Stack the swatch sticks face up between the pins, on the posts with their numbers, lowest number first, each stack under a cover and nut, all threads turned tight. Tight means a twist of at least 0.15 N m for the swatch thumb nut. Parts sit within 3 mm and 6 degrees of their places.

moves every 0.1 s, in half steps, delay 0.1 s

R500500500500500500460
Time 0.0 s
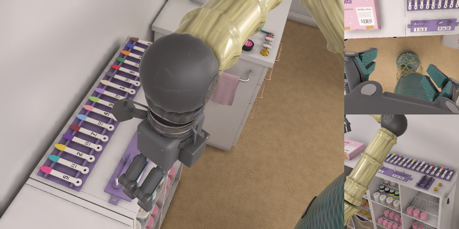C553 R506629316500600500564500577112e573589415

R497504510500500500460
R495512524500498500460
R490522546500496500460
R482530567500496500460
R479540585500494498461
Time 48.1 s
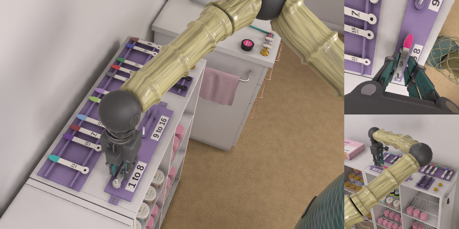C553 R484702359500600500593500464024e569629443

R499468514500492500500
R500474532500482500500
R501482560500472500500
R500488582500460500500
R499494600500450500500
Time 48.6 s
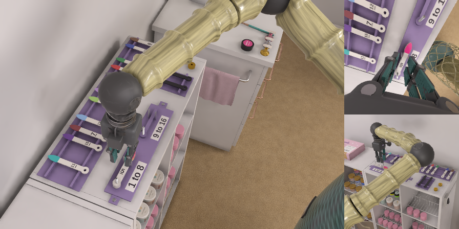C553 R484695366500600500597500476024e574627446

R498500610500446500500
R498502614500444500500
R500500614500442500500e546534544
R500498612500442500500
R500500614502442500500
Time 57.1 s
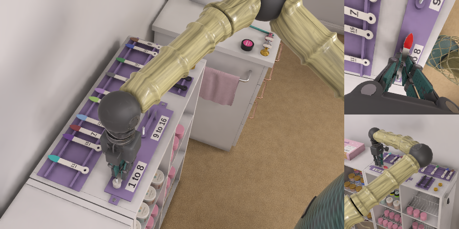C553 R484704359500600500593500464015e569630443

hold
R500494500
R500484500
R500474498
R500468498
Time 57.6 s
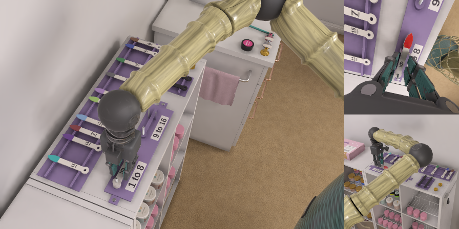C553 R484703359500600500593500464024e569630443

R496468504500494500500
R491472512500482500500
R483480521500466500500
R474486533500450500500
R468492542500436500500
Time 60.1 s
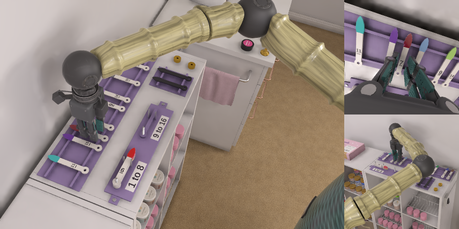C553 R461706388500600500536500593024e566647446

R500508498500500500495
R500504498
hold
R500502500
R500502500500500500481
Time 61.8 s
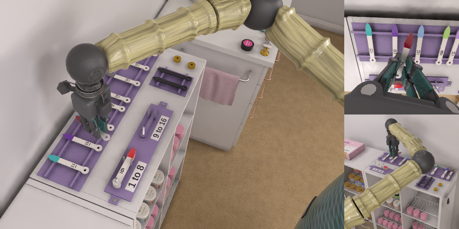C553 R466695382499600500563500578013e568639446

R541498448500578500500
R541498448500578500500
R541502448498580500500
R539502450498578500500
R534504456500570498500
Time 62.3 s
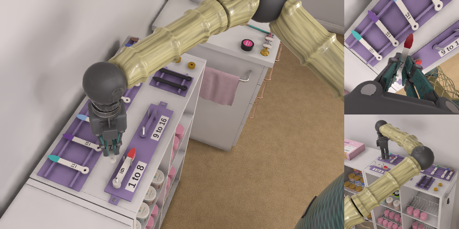C553 R477695369499600500599501515013e570632445

R530506462500558498500
R522508471498542500500
R515510483498528500500
R506508492500516500500
R502504496500506500500
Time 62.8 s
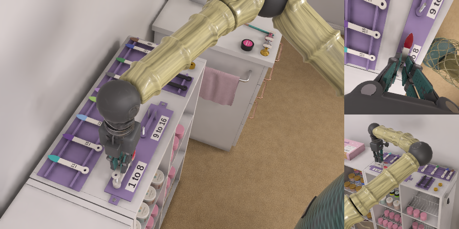C553 R484697360500600500594500467013e570627443

hold
hold
R500500500
hold
R500500498
hold
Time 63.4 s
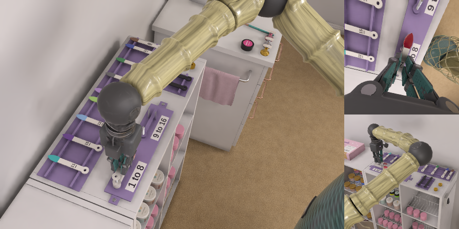C553 R484697359500600500593500464013e570627443

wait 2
R500502498
R500506498
R500510500
R500512500
R500512500
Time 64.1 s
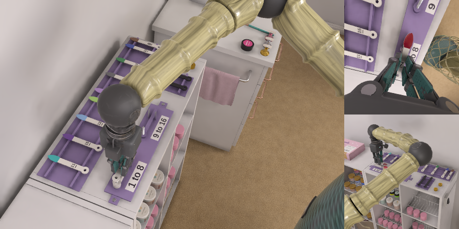C553 R484699359500600500593500465013e569628443

R500510498
R500510498
R500510500
R500512500
R500512500
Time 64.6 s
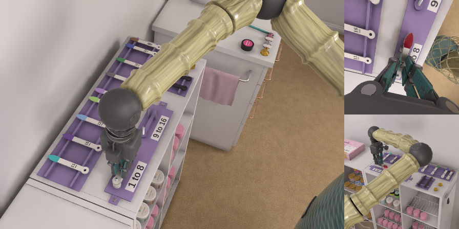C553 R484702359500600500594500465013e569629443

R500508500
hold
hold
R500500500500500500511
hold
hold
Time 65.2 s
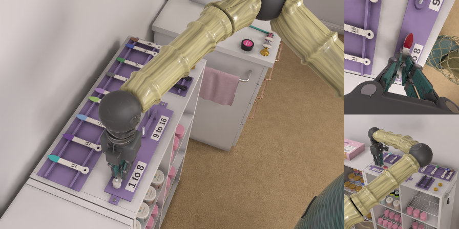C553 R484703359500600500594500465014e569630443

hold
R500498498
R500490498
R500482500
R500474500e502494500
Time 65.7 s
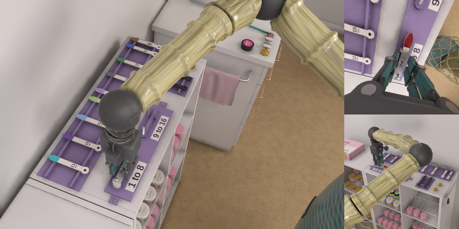C553 R484702359500600500594500465024e569630443

R500470502
R501472518500494500500
R504476540500486500500
R508484569500476500500
R509490591500468500500
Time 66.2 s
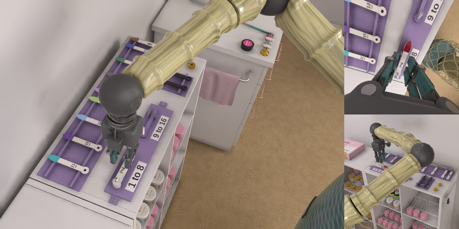C553 R484695365500600500596500472024e572628445

R510494609500460500500
R512498619500456500500
R514500623500456500500e561530553
R514500623502456498500e560526547
R512500623502456500500e558524543
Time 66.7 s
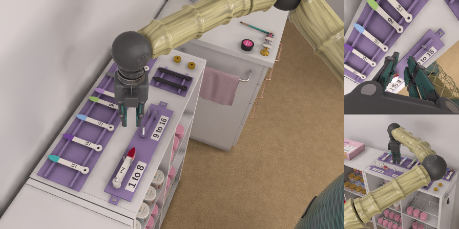C553 R488694396500600499599500510024e588633460

R512500623502456500500e556522539
R514500623500454500500
R512500623500454500500
R512500623502456500500
R512500621502456500500
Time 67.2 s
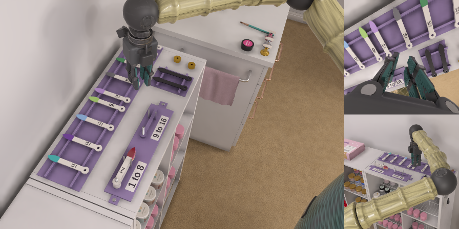C553 R491694431500600499586501551024e603640470

R512500623502454500500
R512500623502454500500e529518516
R512502623502456500500e525518513
R510508621502456500500e521518511
R508518607502460500500e516518509
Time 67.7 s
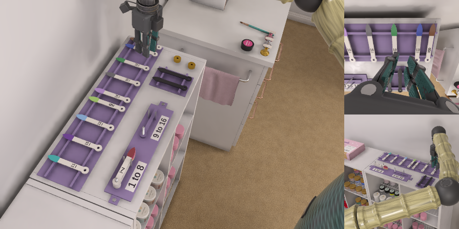C553 R495694465500600499557500582024e614644476

R507528587502468500500e510524509
R505538562502476500500e508524506
R504544538502484500500
R501532520502492500500
R500516508
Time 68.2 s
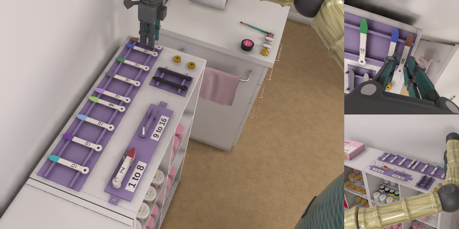C553 R496704484500600500536500593024e616650478

hold
hold
hold
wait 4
R498500498
hold
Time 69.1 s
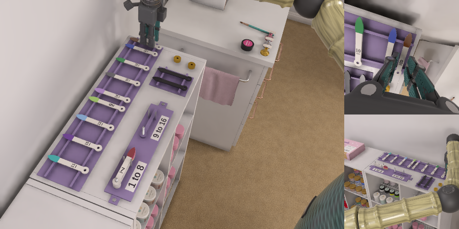C553 R496705485500600500536500593024e616651478

R500498498
R500498498
hold
hold
R500508500500498500500
R500516500
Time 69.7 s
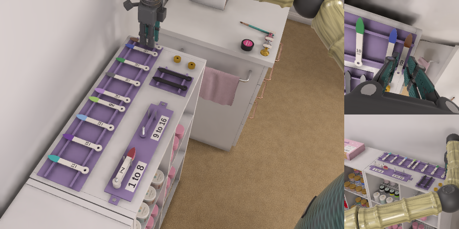C553 R496705484500600500536500593024e616651478

R500514498
R500508498500500500495
hold
hold
hold
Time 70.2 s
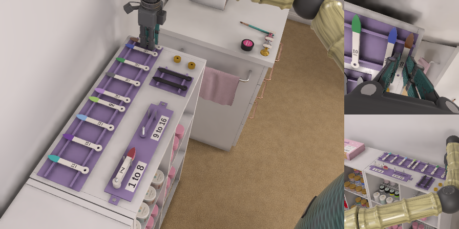C553 R496708484500600500535500594019e616652478

R500502500500500500481
hold
hold
hold
R498498500
R498488500
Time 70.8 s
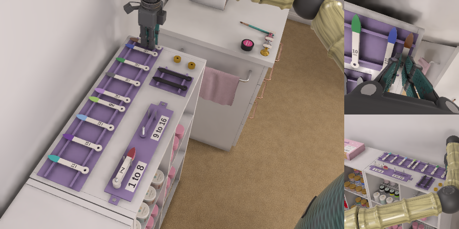C553 R496708484500600500535500594013e616652478

R500474496
R499454480500506500500
R496442458500514500500
R492448431500524500500
R491464407500532500500
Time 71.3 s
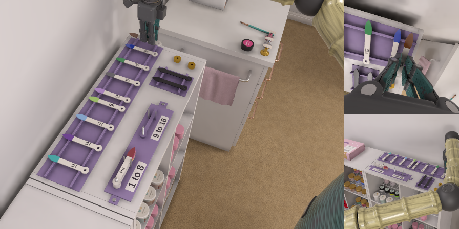C553 R496699480500600500540500592013e616648477

R490484391500540500500
R488494381500544500500e475488489
R487500375498544500500e467492486
R487502375498544500500e465490484
R489500375498546500500e459484480
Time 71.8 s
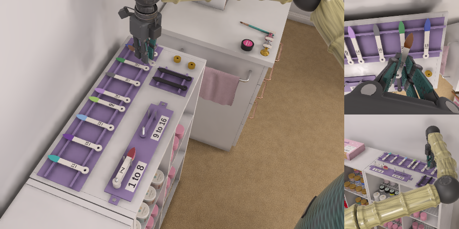C553 R493694450500600501570500571013e611643474

R489500375498546500500e457484478
R487498375498544500500e451484473
R487500375498544500500e448482469
R489500375500546500500e444480465
R489500375500546500500
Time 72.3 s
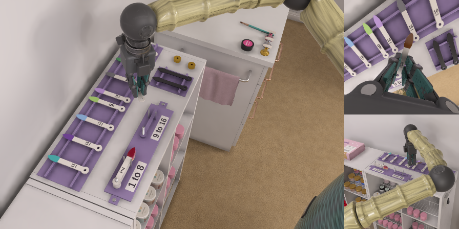C553 R489694416500600500594500535013e598638467

R486498377498544500500
R487498375498544500500
R489500375498546500500
R488502379500544500500
R490504391500538500500e445486449
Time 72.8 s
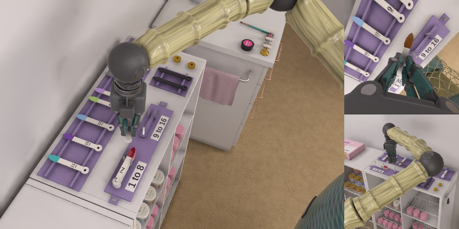C553 R486695382500600500600500493013e582631455

R491506409498532502500
R493510438498524502500
R496510460500516500500
R499508478500508500500
R499504490498504500500
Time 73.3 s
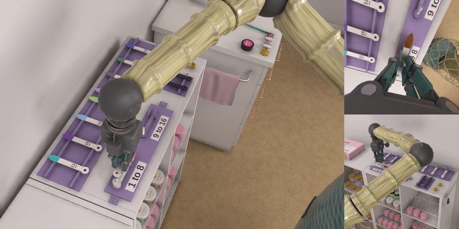C553 R484697360500600500594500466013e570628443

hold
R500500500500500500500
hold
hold
hold
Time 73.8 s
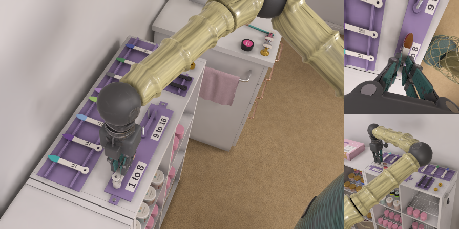C553 R484697359500600500593500464013e569628443

hold
hold
R500500500
R502500502
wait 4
R498504498
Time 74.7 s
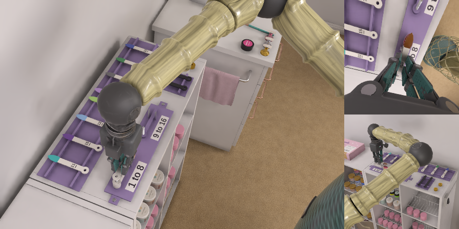C553 R484697359500600500593500464013e570628443

R498506498
R500510498
R500510500
R500510500
R500510500
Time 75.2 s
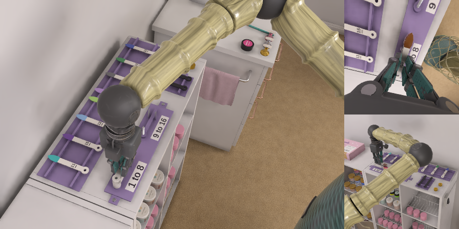C553 R484699359500600500593500464013e569629443

R500512498
R500512500
R500510500
R500506500
R500502498
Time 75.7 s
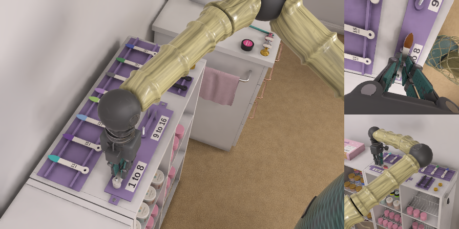C553 R484703359500600500593500464013e569630443

hold
hold
hold
R500500500500500500511
hold
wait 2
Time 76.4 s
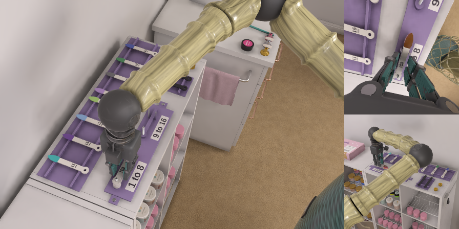C553 R484703359500600500593500464024e569631443

R500490500
R500470500
R500460506500494500500
R495468522500482500500
R490480544500466500500
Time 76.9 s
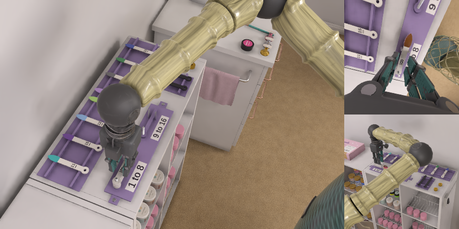C553 R484697359500600500594500466024e570628443

R485488563500450500500
R482492579500436500500
R477496591500426500500
R475500597500422500500
R477502599500422500500e522536531
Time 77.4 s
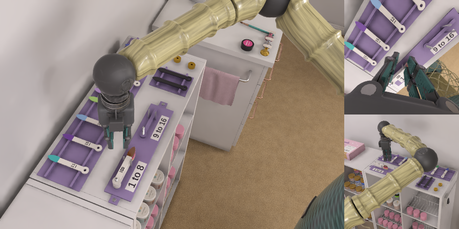C553 R479694378500600500599500516024e575633450

R477502599502420500500e521534527
R477506597502420502500
R477514591502426502500
R482524579500436500500
R485534559500450500500
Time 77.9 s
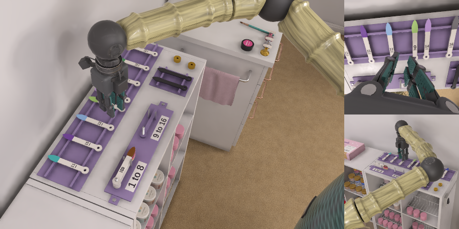C553 R473695405500600500562500578024e581642458

R490542540502464500500
R495538522502478500500
R497524510502490502500
R498510504
R500502500500500500500
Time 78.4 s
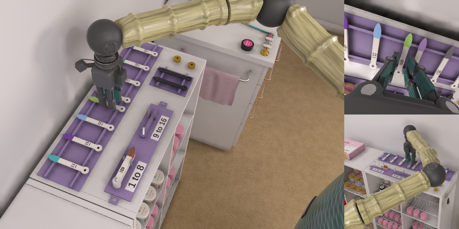C553 R470705415500600500536500593024e582648460

hold
hold
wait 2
R500508500
R500516500500498500500
R500516500
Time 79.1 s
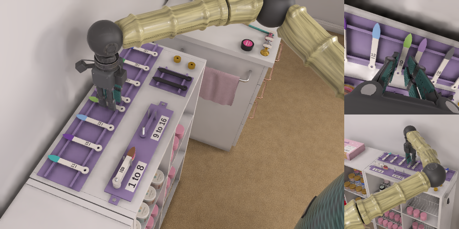C553 R470706415500600500536500593024e582648460

R500508498500500500495
R500504498
hold
hold
R500502500500500500490
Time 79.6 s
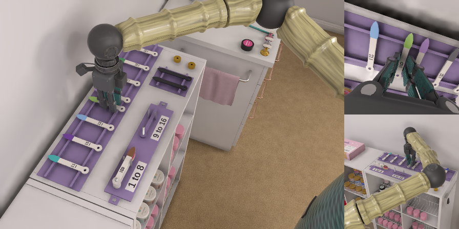C553 R470708415500600500535500594019e582649460

R500502500500500500490
R500502500500500500493
R500502500500500500493
R500502498500500500493
hold
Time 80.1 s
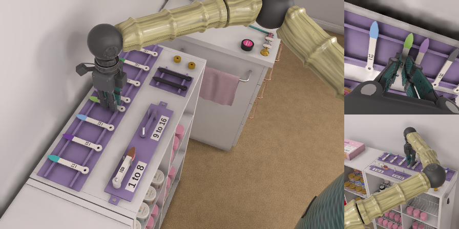C553 R470708415500600500535500594013e582649460

R500500500
R500490500
R500476498500502500500
R506454494500512500500
R517442491500524500500e512474503
R529448485500542500500e518474507
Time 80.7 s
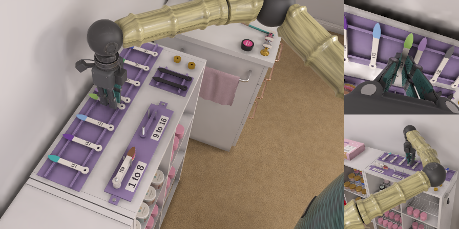C553 R471703415500600500539500592013e582647460

R537464480500558500500e522474509
R543482474500568500500
R548494470500576500500
R550500471500580498500
R550500473498580498500
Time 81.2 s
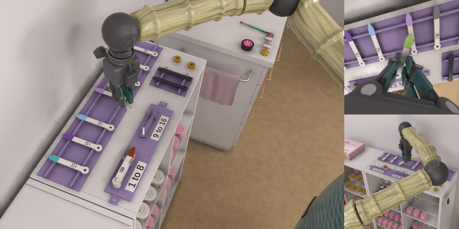C553 R481694409499600500582500557013e589639463

R550500473498580500500e527484511
R550502473500578500500e527484511
R543502474500568498500e522482507
R535502478498558498500e518484505
R525506483498542498500e512494505
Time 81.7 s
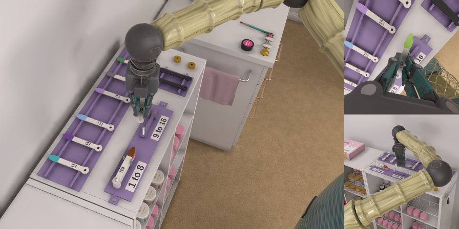C553 R495695401500600500599501489013e597634465

R517508491500528500500
R508506496500516500500
R504502496500506500500
hold
R500500500
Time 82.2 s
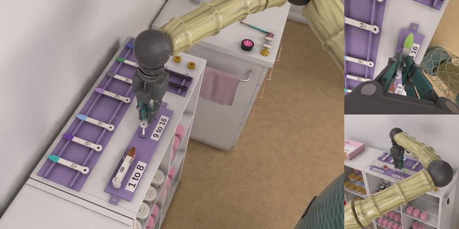C553 R499696399500600500594500465013e599633466

hold
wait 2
R500504500
R498506500
R498504500
hold
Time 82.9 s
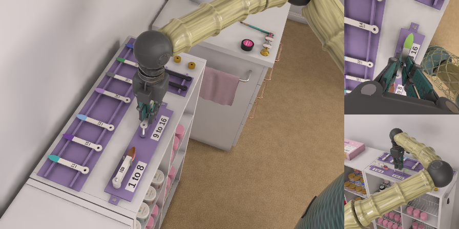C553 R499697399500600500594500465013e599633466

R500500500
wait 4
R500500498
R500504498500502500500
R500506498
R500508500
R500510500
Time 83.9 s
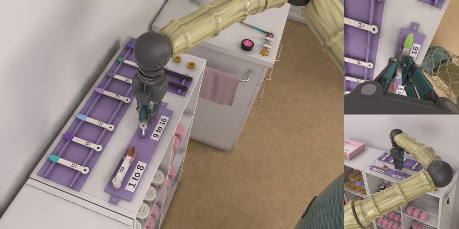C553 R499698399500600500593500464013e598634466

R500512498
R500512498
R500512500
R500510500
R502510500
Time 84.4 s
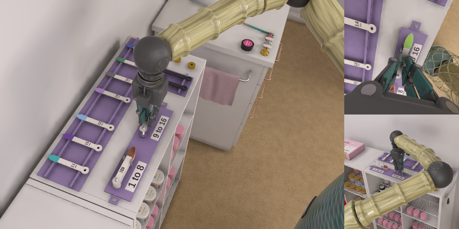C553 R499701399500600500593500464013e598635467

R500512500
R500512500
R500510500
R500510498
R500510498
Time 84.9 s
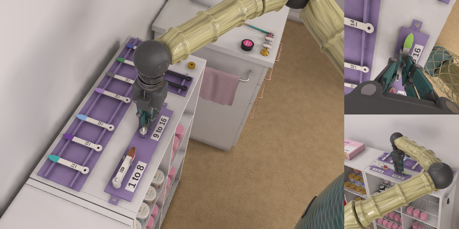C553 R499704399500600500593500464013e598636467

R500512500
R500510500
R500510498
R500508498
hold
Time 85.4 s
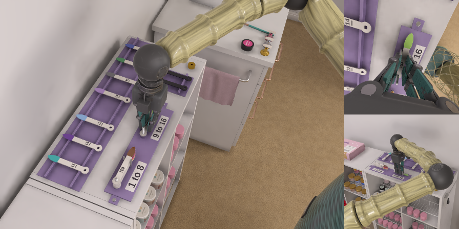C553 R499708399500600500593500464013e597638467

hold
R500502500500500500511
hold
hold
hold
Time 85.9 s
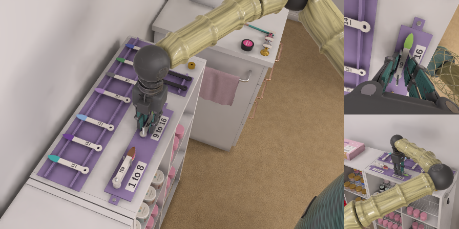C553 R499708399500600500593500464024e598638467

R500494500
R500480500
R500466500
R500454498
R498450502500496500500
